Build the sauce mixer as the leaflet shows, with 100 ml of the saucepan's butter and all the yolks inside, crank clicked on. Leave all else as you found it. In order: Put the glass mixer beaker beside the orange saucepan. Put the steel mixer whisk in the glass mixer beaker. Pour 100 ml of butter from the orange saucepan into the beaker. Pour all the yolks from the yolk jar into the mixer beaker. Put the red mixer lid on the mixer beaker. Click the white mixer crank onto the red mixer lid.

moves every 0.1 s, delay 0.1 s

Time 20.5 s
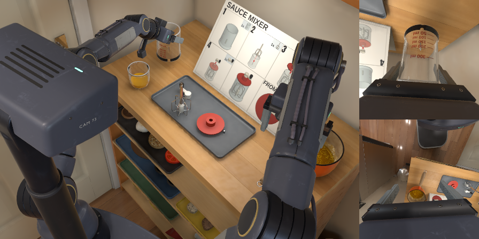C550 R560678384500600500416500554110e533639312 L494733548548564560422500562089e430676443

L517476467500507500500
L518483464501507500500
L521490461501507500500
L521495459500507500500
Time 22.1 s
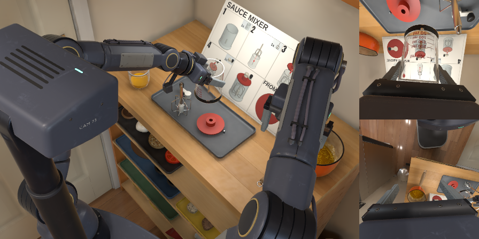C550 R560678384500600500416500554110e533639313 L530724480568564536453500588089e432650420

L521498457500507500500
L521498457500507500500
L520498457500507500500
L520499458500507500500
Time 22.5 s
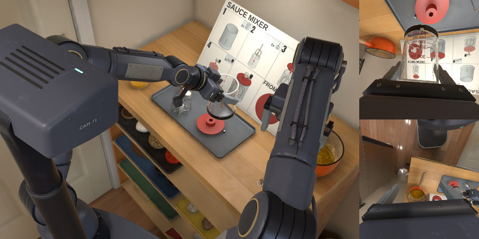C550 R560678384500600500416500554110e533639313 L540724462571564529463500593089e436648414

L520502459500507500500
L519505461500507500500
L518512463500507500500
L515519466500507500500
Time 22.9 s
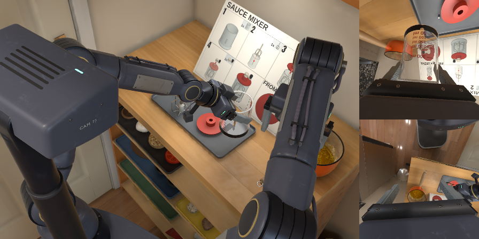C550 R560678384500600500416500554110e533639313 L549726445574564521473500596089e443647411

L512526472500506500500
L510531476500506500500
L507530482500505500500
L504528487500504500500
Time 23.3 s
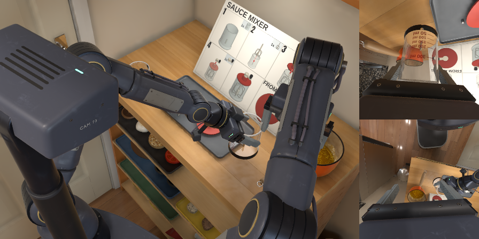C550 R560678384500600500416500554110e533639313 L555738433575564514481500598089e451652413

L502522493
L500516496
L499509498
L498505499
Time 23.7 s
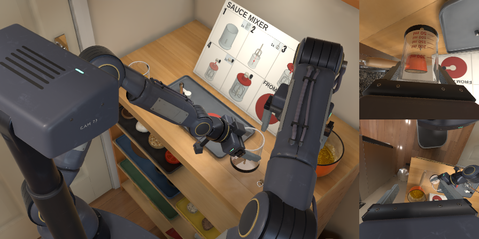C550 R560678384500600500416500554110e533639313 L556748431576564512484500599089e455656415

hold
L499500500500500500521
hold
hold
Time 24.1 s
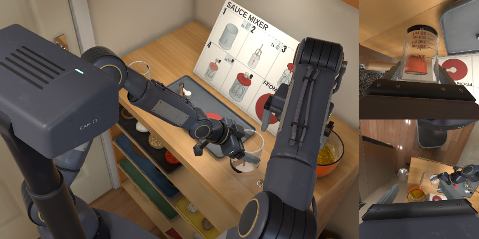C550 R560678384500600500416500554110e533639313 L556749430576564512484500599089e456656416

hold
hold
hold
hold
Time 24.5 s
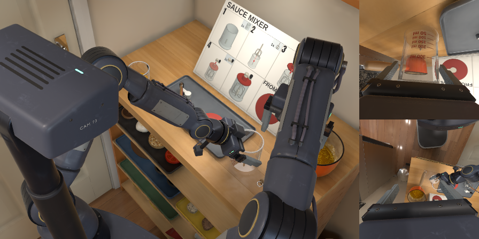C550 R560678384500600500416500554110e533639313 L556749431575564512484500599110e456656416

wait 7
L498500500
hold
hold
hold
R496502505501499500500 L496496499
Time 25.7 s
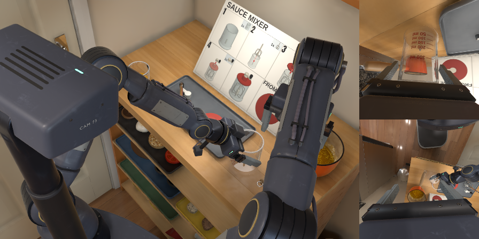C550 R560678384500600500416500554110e533639313 L556749431575564512484500599110e456656416

R492506511502497500500 L492493499
R486511520504495499500 L486489498
R481515529506493499486 L481485497
R476519537507491499500 L477482496500500499500
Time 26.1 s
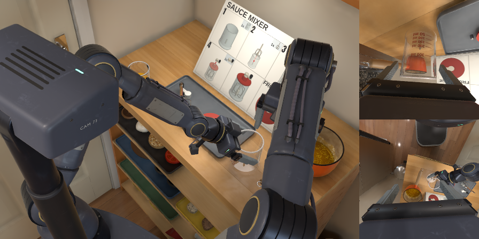C550 R555683392500600505412498548110e534639315 L551745430575564512484500599110e450653415

R474522541508489499460 L475482494500498498500
R473524544508489498460 L475488492501495496500
R472524544509489499460 L477496489503491493500
R472524545509489499460 L478506486504487489500
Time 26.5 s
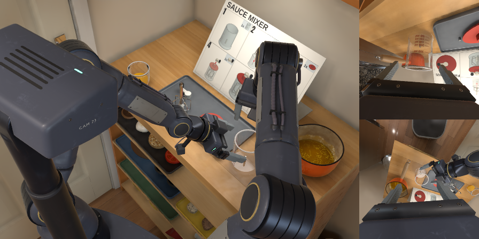C550 R544693411500599516406495533079e536640323 L540740427578559519477499597110e444646408

R473523544509489499461 L479513484505483486500
R473523544509489499500 L481515487505483487500
R473523544509489499500 L484513489505485489500
R472524545509488498500 L488510492503489491500e529513494
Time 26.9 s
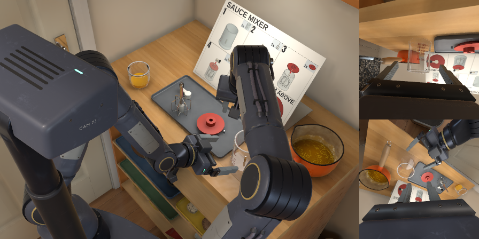C550 R533704430498596528402493516040e537642335 L533746421581542541455500589110e457648398

R472524545509489498500 L492506494502493494500
R473523544509489499500 L495502497
R472523544509489499500 L498500498
R473522544509489499500
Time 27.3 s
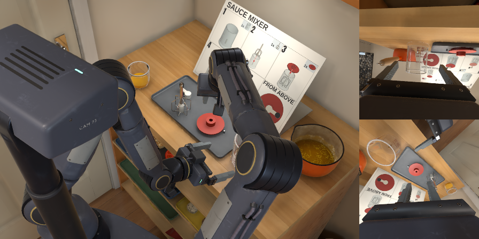C550 R521714449494592539400494499040e536647350 L530747420580538547449501586110e462650397

R471523545509489499500
R472522544509489499500
R473522543509489499500
R476520538509490499500
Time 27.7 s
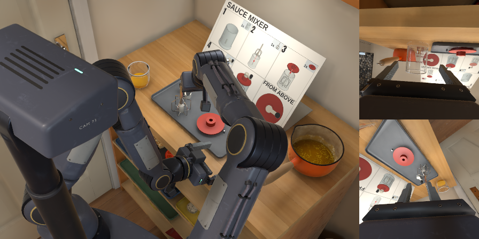C550 R509724468488587548402497482040e534656365 L530747420580538547449501586110e462650397

R480516532507492499500
R485511523505494499500
R491507515504496499500
R496503506
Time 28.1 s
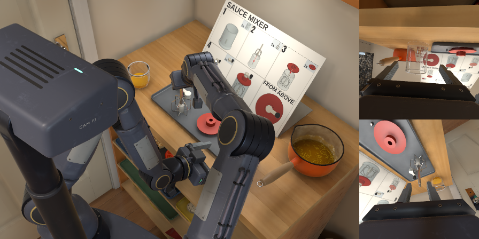C550 R503730479485583553404500472040e532662374 L530747420580538547449501586110e462650397

R499500501
hold
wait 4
R499499498 L500500499
R499498498
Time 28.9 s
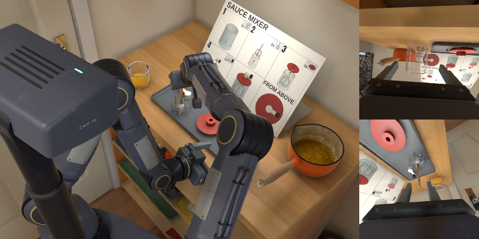C550 R503730479484583554404500472040e532662374 L531748420580538547449501586110e462650397

hold
L500499499
hold
R499500500
R499503502
R499508504
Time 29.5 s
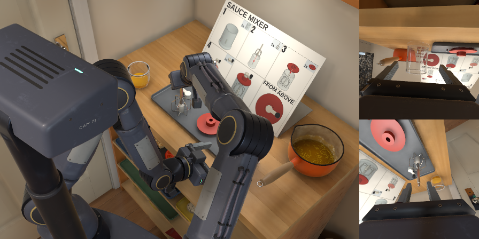C550 R502730479484583554404500472040e532662375 L531748420580538547449501586110e462650397

R498513507
R497518510
R496521512
R496522512
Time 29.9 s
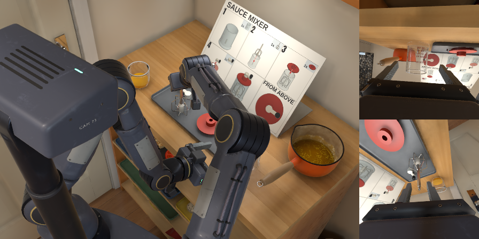C550 R502737483484583554404500472040e530668380 L531748420580538547449501586110e462650397

R497517510
R497512507
R498506504
R499504502
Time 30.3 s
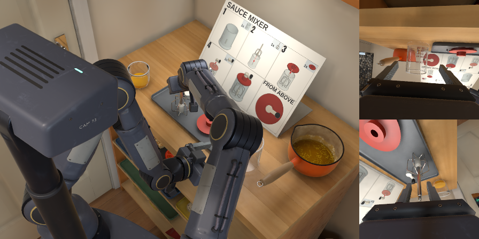C550 R500744487484583553404500472040e529672384 L531748420580538547449501586110e462650397

hold
hold
R499499499500500500492
hold
hold
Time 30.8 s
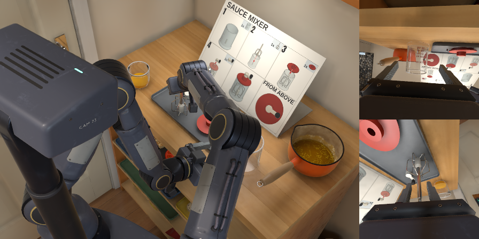C550 R500745488484583554404500472039e529672384 L531748420580538547449501586110e462650397

R500499499500500500492
hold
R500499499500500500492
hold
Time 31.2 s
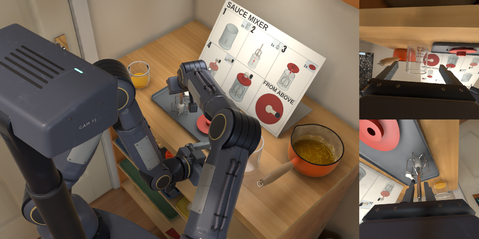C550 R500745488484583553404500472018e529673384 L531748420580538547449501586110e462650397

R499499499500500500493
hold
R499500499500500500496
hold
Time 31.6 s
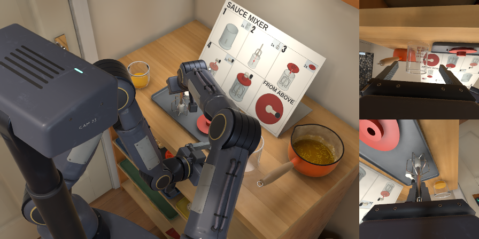C550 R500745488484583553404500472009e529673384 L531748420580538547449501586110e462650397

R500500499500500500497
R500499499500500500497
R500497499
R499495499
R499489499
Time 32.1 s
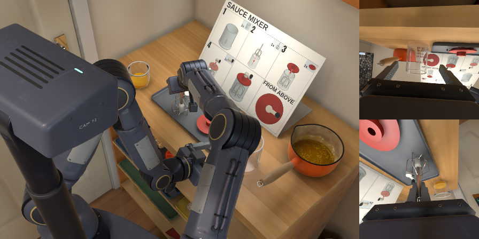C550 R500744488484583553404500472009e529672384 L531748420580538547449501586110e462650397

R499483499
R500480499
R500480499
R500483499
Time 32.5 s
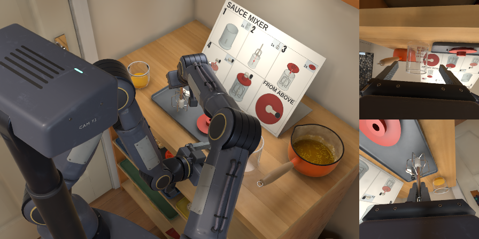C550 R500737488484583553404500472009e528670382 L531748420580538547449501586110e462650397

R499488499
R499493499
hold
hold
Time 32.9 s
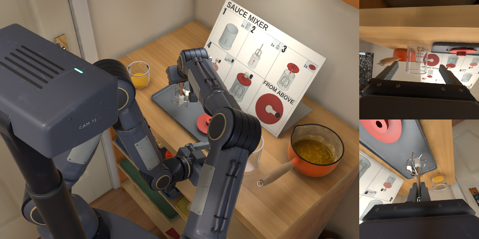C550 R500733488484583553404500472009e528669382 L531748420580538547449501586110e462650397

hold
R504497495
R509494489
R516489481501501500500e517488483
R522485474
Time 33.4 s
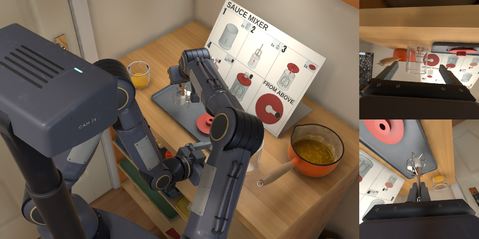C550 R503732485485583554404500472009e532666377 L531748420580538547450501586110e462650397

R529482467500501500500
R533482463499501500500
R535481460
R536482460499501500500
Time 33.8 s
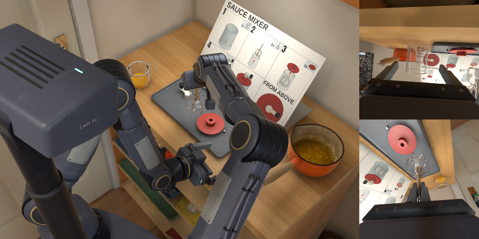C550 R516725471486583554403500474009e541657362 L531748420580538547450501586110e462650397

R535483461500502500500
R535483460
R536482459499501500500
R535483461499501500500
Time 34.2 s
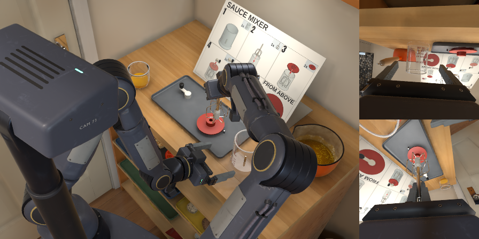C550 R532717454487582555403500476009e547650343 L531748420580538547450501586110e462650397

R534483463
R531485465500501500500
R524490472500501500500
R517497479499501500500
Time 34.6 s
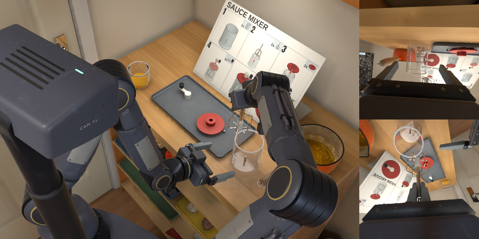C550 R546711438488583555402500478009e548647328 L531748420580538547450500586110e462650397

R510502488
R504505494
R501505498
R499503499
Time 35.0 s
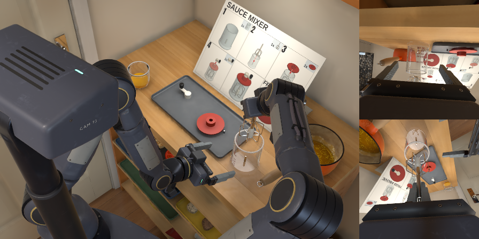C550 R550712434488583554402500478009e548647326 L531748420580538547449501586110e462650397

hold
hold
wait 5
R498499500
hold
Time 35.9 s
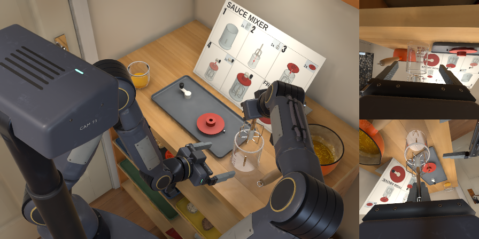C550 R550713434488583554402500478009e548647326 L531748420580538547449500586110e462650397

R498499500
hold
hold
R499501499
R499504499
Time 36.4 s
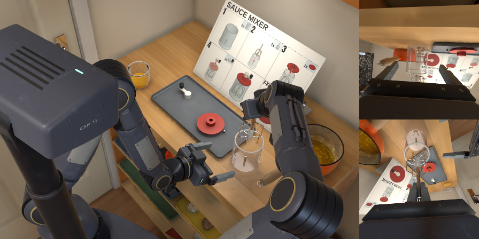C550 R550713434488583554402500478009e548647326 L531748420580538547449500586110e462650397

R499508499
R499512499501500500500
R499517499
R500519499
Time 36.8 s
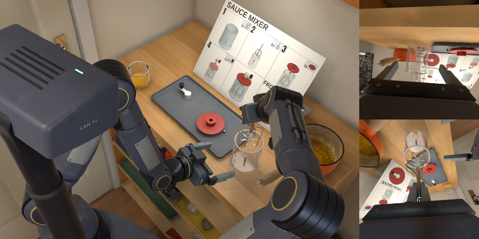C550 R550718434488583555402500478009e550648327 L531748420580538547449500586110e462650397

R500521499
R499521499
R498522499
R499521499
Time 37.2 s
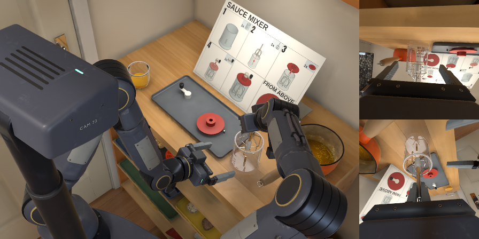C550 R550728434488583555402500478009e552649329 L531748420580538547449500586110e462650397

R499519499
R499517499
R499513499
R499509499
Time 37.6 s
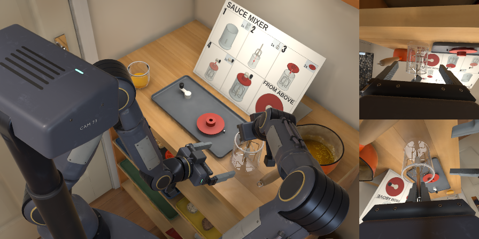C550 R550736434488583555402500478009e554651332 L531748420580538547449500586110e462650397

R499506500
R499503500
R498501500
hold
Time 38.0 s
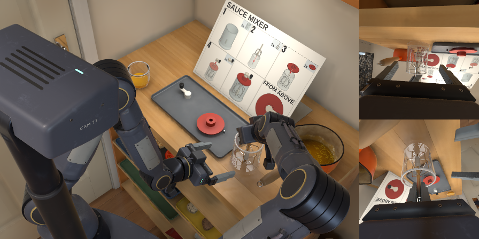C550 R550738434488583555402500478009e554652333 L531748420580538547449500586110e462650397

hold
R499499499
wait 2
R499501500
R499503500
R499505499
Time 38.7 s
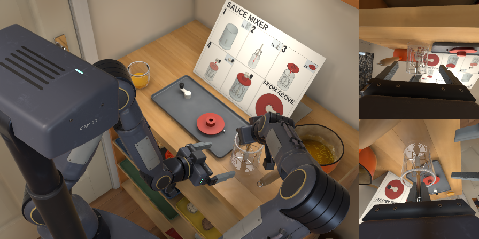C550 R550739434488583555402500478009e555652333 L531748420580538547449500586110e462650397

R498506499
R499507499
R499506500
R499504500
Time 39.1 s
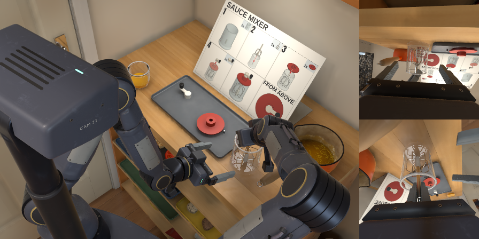C550 R550741434488583555402500478009e555653334 L531748420580538547449500586110e462650397

R499501500500500500512
hold
R499499499
hold
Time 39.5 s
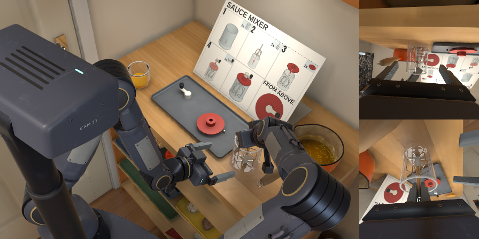C550 R550742434488583555402500478009e556653334 L531748420580538547449500586110e462650397

hold
hold
hold
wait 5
R499496498 L498499502501503500500
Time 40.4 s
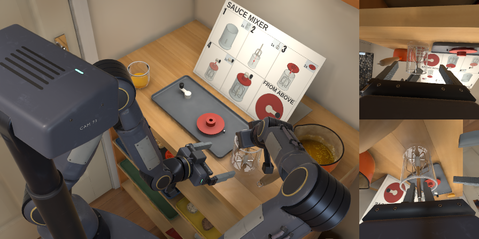C550 R550742434488583555402500478021e556653334 L531748420580538547449500586110e462650397

R500492495 L498499504501507500500
R501486491 L497498508500512500500
R501481487 L496498510499516500500
R502476484500500499500 L494498511500517499500
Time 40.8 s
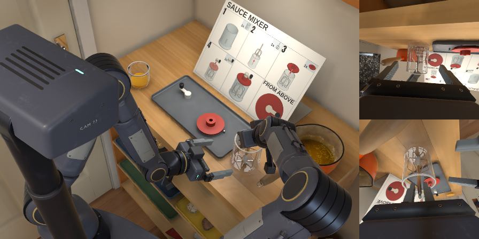C550 R551737430488583555402500479021e554651329 L530747423586538533464500593110e456650406

R503475482500498498500 L494499510500516499500
R506479484500494496500 L496499507500512500500
R508485486500490494500 L497499504500507500500
R511492489500486490500 L498499501500503500500
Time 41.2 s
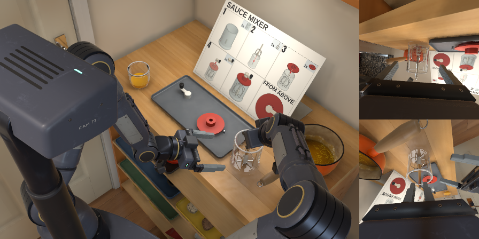C550 R554728423488583554405506471021e551648321 L529747426591537518481500598110e448652415

R513497491500482487510 L499500499
R514501492500479486500e510506496
R514502493500479485525e510507496
R514502494501479485500
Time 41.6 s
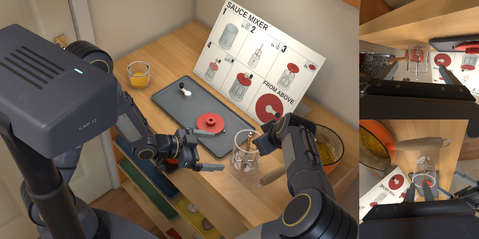C550 R560728420490585551420524445035e553649318 L529747426591537517482500598110e448652415

R514502493501478485515
R515502493500478484500
R514502493500479485500
R514502493500479485500
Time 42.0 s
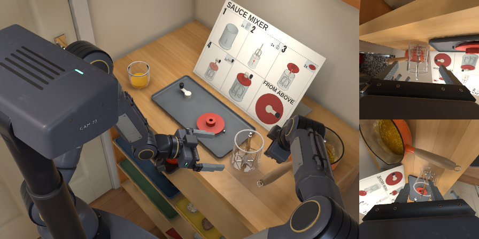C550 R567730418493587549449539423050e556651316 L529747426591537517482500598110e448652415

R515502493500478484500
R515502493501478484500
R514501494501478485500
R514501493500478485500
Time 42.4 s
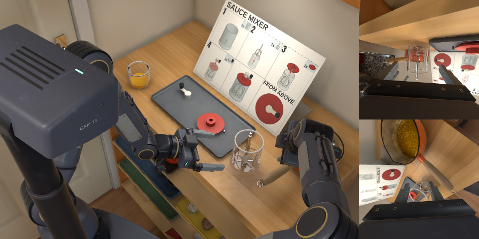C550 R573731415497588548487547413050e558653314 L529747426591537517482500598110e448652415

R514502494500479485500
R515502494501478484500
R514502494501479485500
R512506496500481487500
